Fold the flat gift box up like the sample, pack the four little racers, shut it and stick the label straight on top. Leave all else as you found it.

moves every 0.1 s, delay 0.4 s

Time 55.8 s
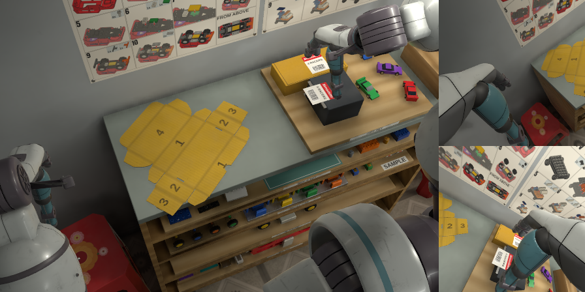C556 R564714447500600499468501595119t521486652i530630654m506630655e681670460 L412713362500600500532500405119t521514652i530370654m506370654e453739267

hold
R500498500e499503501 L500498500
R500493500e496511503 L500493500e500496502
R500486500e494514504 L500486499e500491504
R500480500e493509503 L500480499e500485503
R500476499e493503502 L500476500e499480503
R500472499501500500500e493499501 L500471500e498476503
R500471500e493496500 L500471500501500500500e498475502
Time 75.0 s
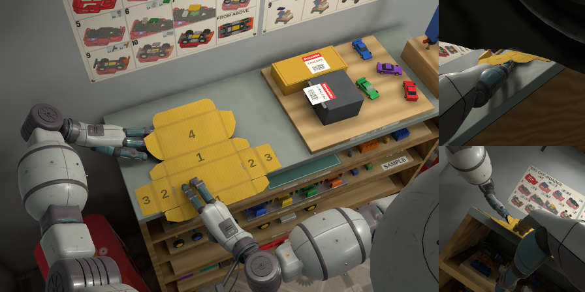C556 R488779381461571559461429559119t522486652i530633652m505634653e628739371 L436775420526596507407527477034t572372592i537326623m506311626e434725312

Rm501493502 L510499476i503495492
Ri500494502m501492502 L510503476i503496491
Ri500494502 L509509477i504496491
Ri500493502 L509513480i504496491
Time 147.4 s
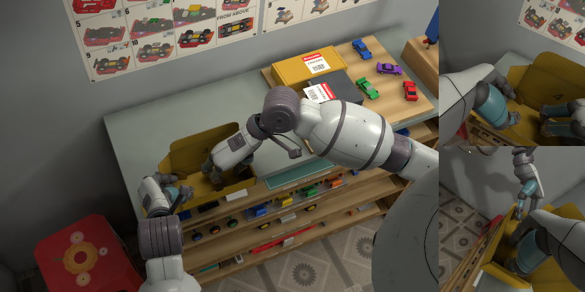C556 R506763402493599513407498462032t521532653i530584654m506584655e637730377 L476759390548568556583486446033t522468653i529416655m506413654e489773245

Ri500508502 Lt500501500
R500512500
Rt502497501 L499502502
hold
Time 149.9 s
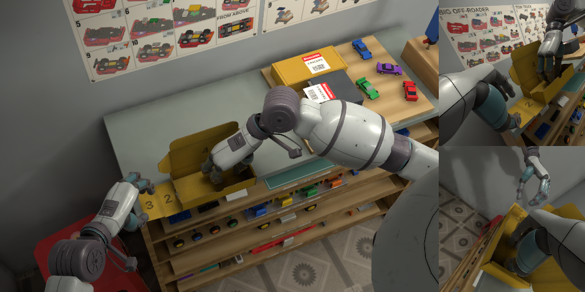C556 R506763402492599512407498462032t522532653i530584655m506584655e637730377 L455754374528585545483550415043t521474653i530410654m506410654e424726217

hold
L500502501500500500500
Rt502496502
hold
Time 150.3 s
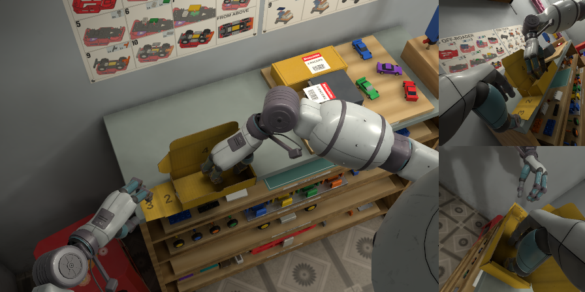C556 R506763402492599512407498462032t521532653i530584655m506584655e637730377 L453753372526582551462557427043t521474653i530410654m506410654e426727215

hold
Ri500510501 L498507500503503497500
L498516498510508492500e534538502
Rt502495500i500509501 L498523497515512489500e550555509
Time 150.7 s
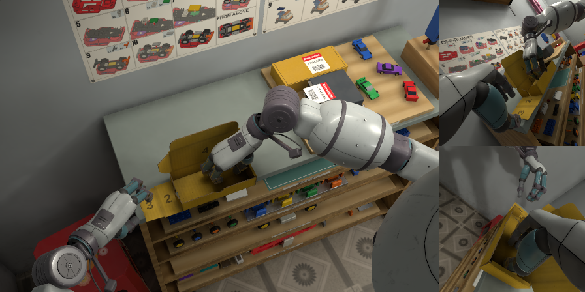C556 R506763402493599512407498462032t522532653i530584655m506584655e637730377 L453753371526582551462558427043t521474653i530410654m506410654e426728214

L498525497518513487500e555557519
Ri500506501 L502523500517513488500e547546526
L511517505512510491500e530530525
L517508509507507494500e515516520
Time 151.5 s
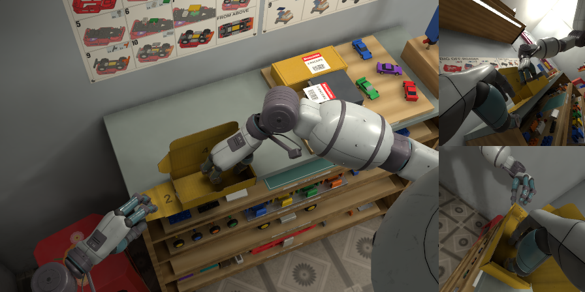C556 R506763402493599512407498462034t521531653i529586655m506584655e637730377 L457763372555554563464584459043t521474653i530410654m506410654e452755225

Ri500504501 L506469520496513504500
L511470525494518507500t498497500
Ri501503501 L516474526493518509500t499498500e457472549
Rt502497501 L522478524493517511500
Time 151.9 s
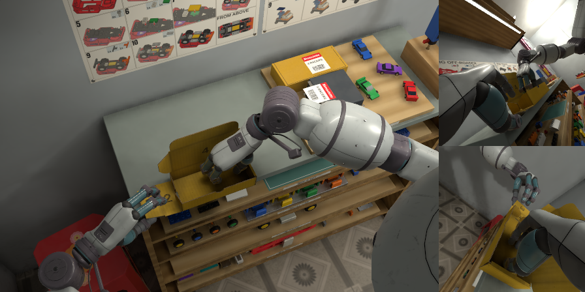C556 R506763402493599513407498462034t521531653i530586655m506584655e637730377 L461755375559553560463584462046t523476653i530410654m506410654e449754230

L527483522493515513500
Rt501498501i500503501 L526488518494512511500t499498500
L515494510496507506500
Ri500502501 L499499502499502502500
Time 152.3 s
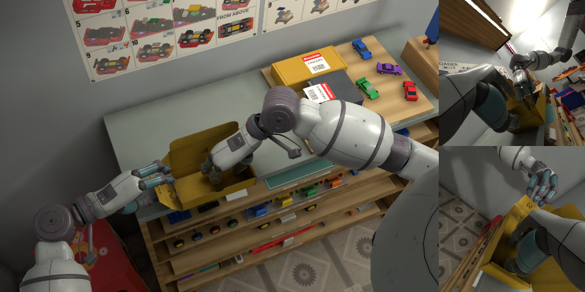C556 R505763402493599513407498462034t522531653i530586655m506584655e637730377 L468744384564566539443575466044t521475653i530410654m506410654e431743249

L481502493501500502500t500495500
L468503488502500504500
Rt501498500i501501500 L462503487502500504500e487486484
L463504487502500505500t500501500
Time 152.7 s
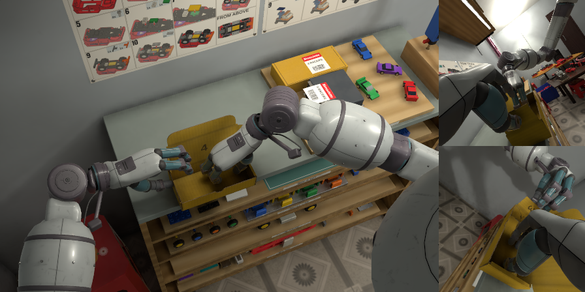C556 R506763402493599513407498462034t522531654i530586655m506584655e637730377 L475742388561575527432566469046t521476653i530410654m506410654e427739260

L465505488501500508500
L467507488499500513500
Rt501499501i500500501 L469509489498501518500t501501500
Rt500501500i500499500m500499500 L475510492498501519500
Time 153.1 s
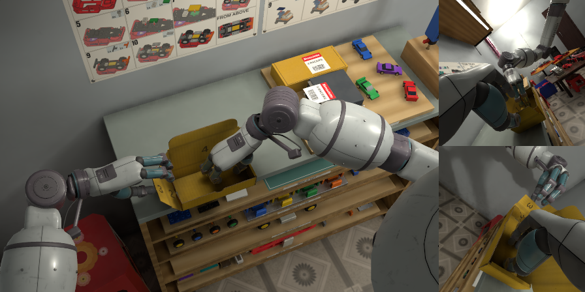C556 R505763402493599513407498463034t522531653i530586655m506584655e637730377 L460743382556577530428563471042t521472653i530410654m506410654e422734254

Rt500505499i500497499m500498499 L487506496498501512500
Rt500506499i500496499 L496503500
Rt501505499
Rt501506499
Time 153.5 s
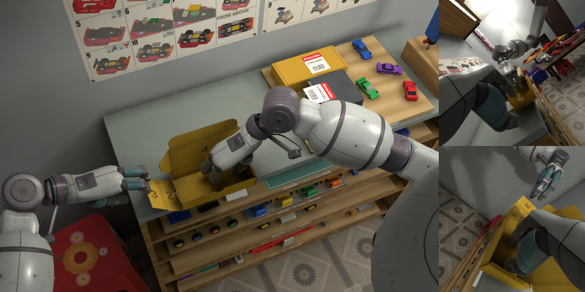C556 R505763402493599513407498463034t521531653i530585655m506584655e637730377 L449746377540587529417548471043t521474653i530410654m506410654e417727250

Rt501507499i500495499
hold
Rt501505499 L500510501
L500521502
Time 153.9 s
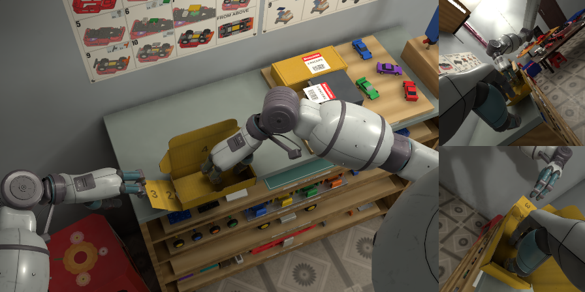C556 R505763402493599513407498463032t521532653i529586654m506583654e637730377 L446747377534590528414542471043t521474653i530410654m506410654e414723249

L502526503
L505522504
L512511506501501499500e504505503
L519500508m500498501e503504505
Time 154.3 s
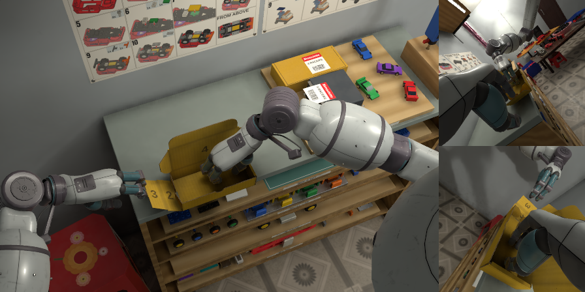C556 R505763402492599512407498463028t521535652i529584654m506583654e637730377 L447751377534590528414542471043t521474653i530410654m506410654e415725249

L525495511i500496501e502504508
Rt501500501i501501501 L526491511498499502500m500496502
Rt501498501i501502501 L524488511498499505500m501497502
L524488510497499507500i499500500m501498501
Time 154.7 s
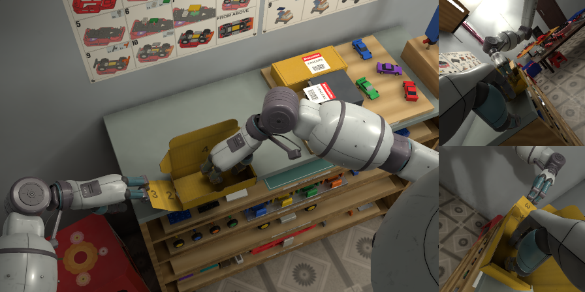C556 R505763402493599513407498462026t520536652i529581653m506583654e637730377 L449755378536589529415544472041t522474653i530413654m505413653e417727250

Rm500501500 L525493510497499507500i500501500
Rt500496501i500502501 L526498511498499505500
L525505511498499506500
Ri500503501 L523512510497499508500
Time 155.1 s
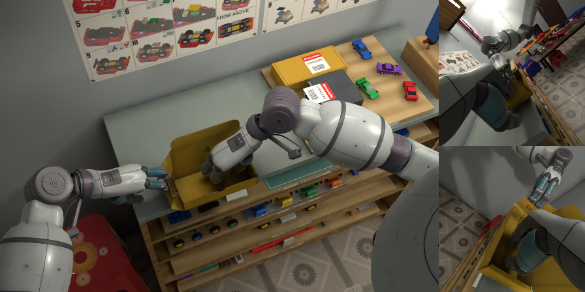C556 R506763402493599512407498463024t521538652i530581653m506583654e637730377 L460751382532591527413539470044t522474653i530409655m506410655e417728254

Rt500495501 L520517509495499512500i500497501m499500500
L516518507494498515500m499501499
L509517504494497516500i500497500
L501516501494497516500
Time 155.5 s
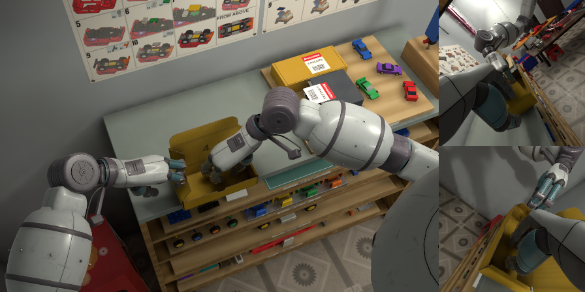C556 R505763402493599513407498463024t521537652i529580653m506584654e637730377 L470751386521595523410528467043t522474653i530413654m506408655e417727261

L498511500496498511500
hold
Li500501500
hold
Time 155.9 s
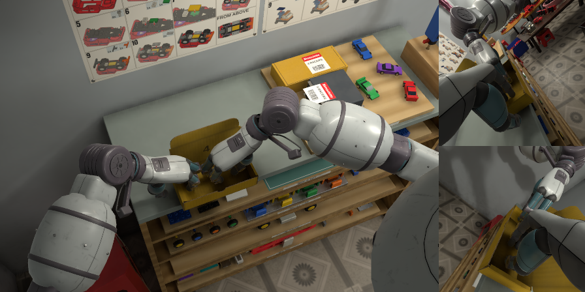C556 R505763402493599512407498462024t521537652i529581653m506584654e637730377 L474758387499599514407504463045t522474653i530408655m505409654e417726269

Rt501496501 Lt500499500i500499500m500501500
L500503502t500495500m500504500
L501505503i499500500m500505500
L501506503499499500500t500495500i499500500m500499500
L501506503498499500500t500496500i500501500m500498500
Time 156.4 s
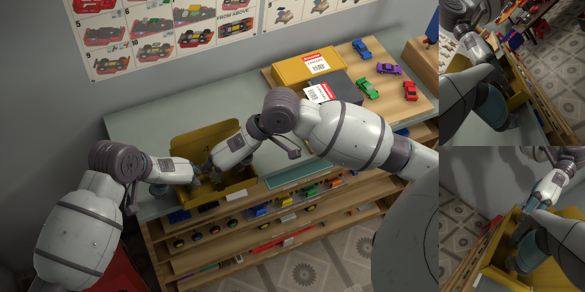C556 R505763402493599512407498462024t521537652i529581653m506584654e637730377 L474759387495599513408500462045t522474653i530408655m505409654e417725270

L500505503497499499500t500496500i501500500
L499504504496499498500t500496500
Rm500502501 L499503504495500498500t499496500
Rt501495501 L498503504495500499500t499497500
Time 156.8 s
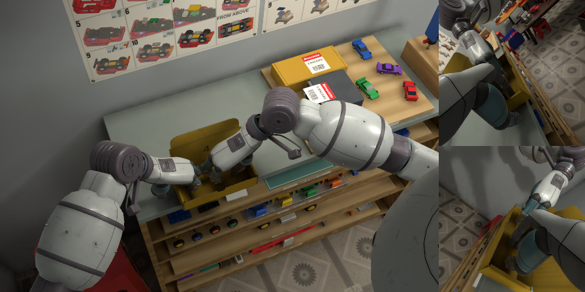C556 R505763402493599512407498462024t521538652i529581653m506582654e637730377 L474760388495599512408500461038t522468653i529407655m506411654e417726271

L499503503496500500500t500496500
L499502502t500496500
Lt500496500
Lt500496500
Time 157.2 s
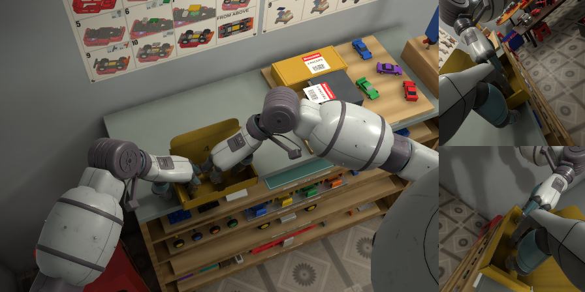C556 R506763402492599512407497463024t521538652i529581653m506583654e637730377 L474761388498600507408501461034t521463653i530407655m506411654e418726273

Lt500496500
Lt500496500
Lt500496500
Lt500496500
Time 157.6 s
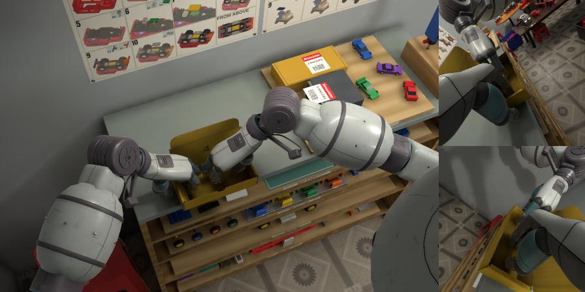C556 R505763402492599512407497463024t521538651i529581653m506583654e637730377 L473761388498600505408500461030t521459653i530407655m506410654e418726274

Lt500496500
Lt500496500
Lt500496500
Lt500500499i500501500
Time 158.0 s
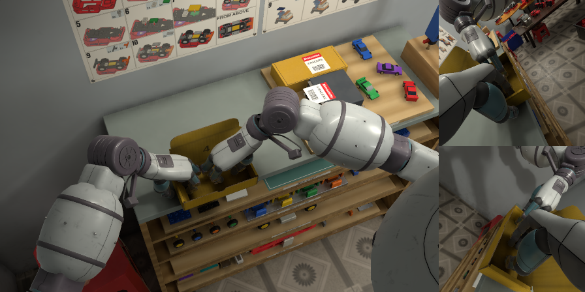C556 R505763402492599512407497463024t521538651i529581653m506583654e637730377 L473761388498600505408500461025t522454653i530407655m506410654e418726274

Lt500494497i499506499m500503499
Lt501485494i499512498m500506499
Lt502477490i499516497m500509498
Li500513497
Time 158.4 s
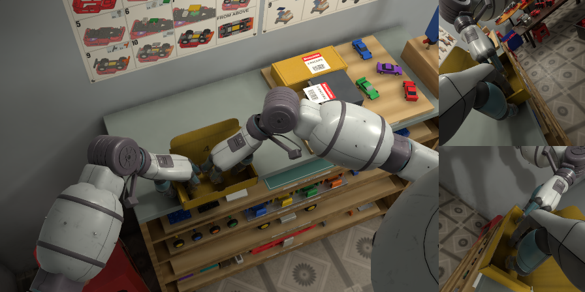C556 R505763402492599512407497463024t521538651i529581653m506583654e637730377 L473761388498600505408500461021t522450654i530407655m506410654e418726274

Lt503479491i500512497m501507498
hold
hold
Rt501499501 Li500507499m500503500
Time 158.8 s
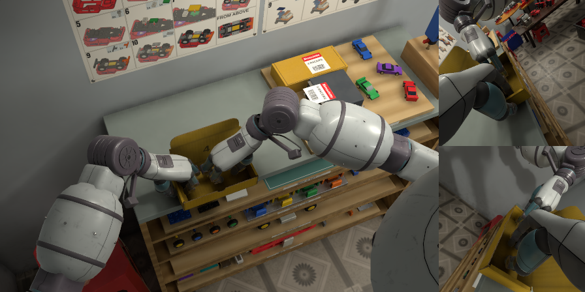C556 R505763402492599512407498462025t521537651i529580653m506584654e637730377 L473762388498600505408500461010t522445651i529416653m505415653e418726274

Rt501500501i500503501 Lt502484493m500504499
Li500508498
R500510500 Lt502483493i500509498
R501500500t501496501i500506502m500503500 Lm500505499
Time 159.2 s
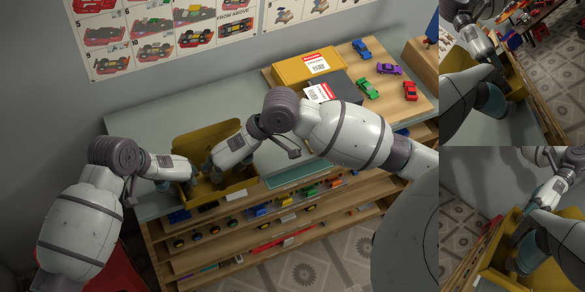C556 R506763402493599513407498462027t520535652i529580653m506584654e637730377 L473762388497600505408500461002t522441650i529419653m506418653e418726274

R501487499t501488501i500514502m500510500e502493505
R500474499t501482501i500519501m500516500e501488508 Lt502482492i500510497m500506498
R500466498t500484500i500515500m500514500 Li500511497
R496473488503500501500 L494500502m500507498
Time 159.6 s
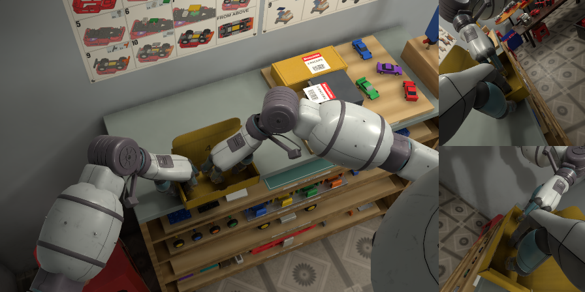C556 R506763402494599513407499462027t520535652i529580653m506584654e637730377 L473762388498600505408500461001t522441650i530419653m506418653e418726274

R491483475506500502500 L486501505
R481491463510500504500 L481501507
R472495457513500505500 L480500507
R458500458514499505500 L480500507500500500500
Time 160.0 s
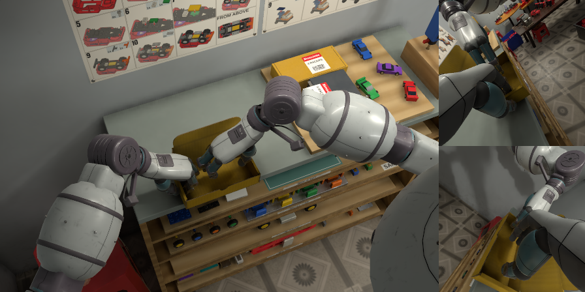C556 R505752400493599514407499462064t521516653i529600655m506600654e637725381 L473762389498600505408500461001t522440650i530419653m506418653e418726274

R445502465514499505500 L480500507
R435503476512500505500 L480502507
R430503485511500504500 L480502507
R429502496510500504500 L481501507
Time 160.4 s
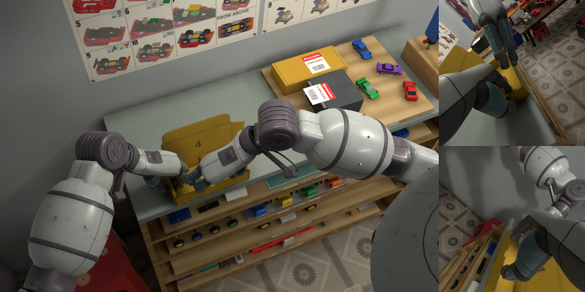C556 R497749387487595528407499462066t521515653i529601655m506601654e634728379 L466761392498600505408500461001t522440650i530419653m506418653e417725275

R431501504510499504500 L482500507
R446502512508499503500 L487500504
R465504515507499503500
R484503512
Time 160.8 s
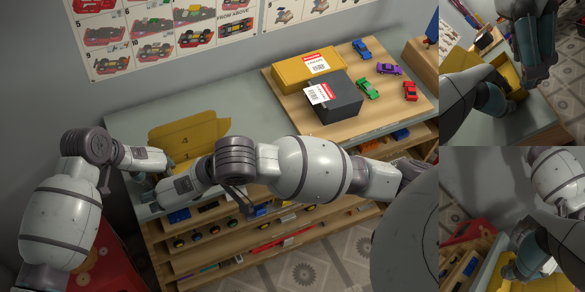C556 R466750378481587545408500462066t521515653i529601655m506601654e605734376 L456762395498600505408500461001t522440650i530419653m506418653e417723277

R495501506
hold
hold
hold
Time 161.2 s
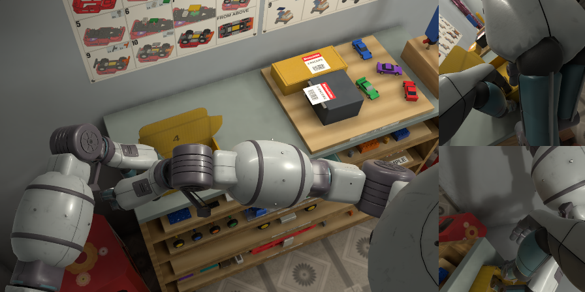C556 R449751382478582553408500461066t521515653i529601655m506601654e592733375 L453762396498600505408500461001t522440650i530419653m506419653e416723277

R500501500
hold
R501501500
L500500499
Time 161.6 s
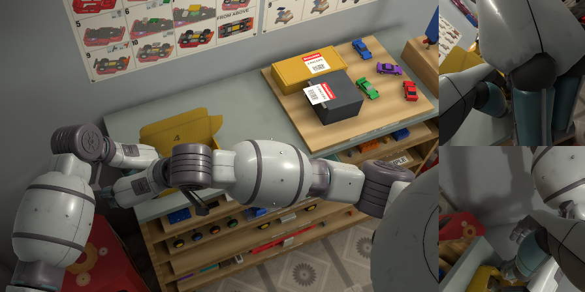C556 R449750383477582553408500461066t521515653i529601655m506601654e592732375 L453762396498600505408500461001t522440650i530419653m506419653e416723277

R500501500
Lt501483493i500512497
hold
R500503501
R501511500500499500500
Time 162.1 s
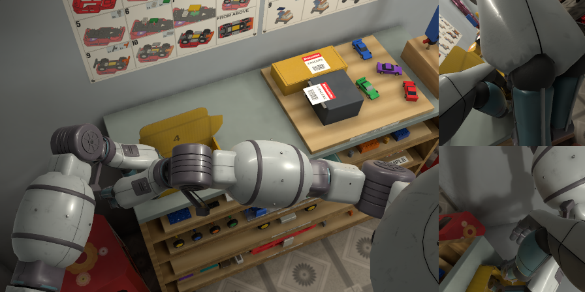C556 R449751383477582553408500461066t521515653i529601655m506601654e592733375 L453762395498600505408500461001t522440650i530419653m506419653e416723277

R502516500500498500500 Lt501482492m500508497
R502512500
R501508501
R500505502t504499501
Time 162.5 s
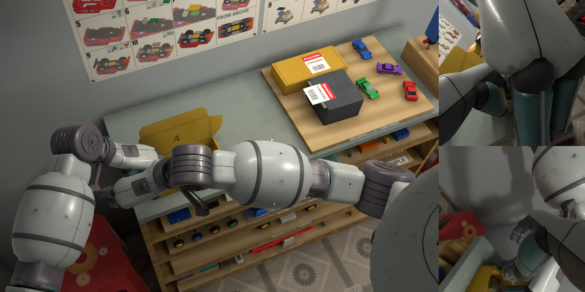C556 R449753383477582553408500460066t521515653i529601655m506601654e593733374 L453762395498600505408500461001t522440651i530419654m506418654e416723277

R500504503t505499501
Rt506499501
R500504503t506499501
Rt507498501
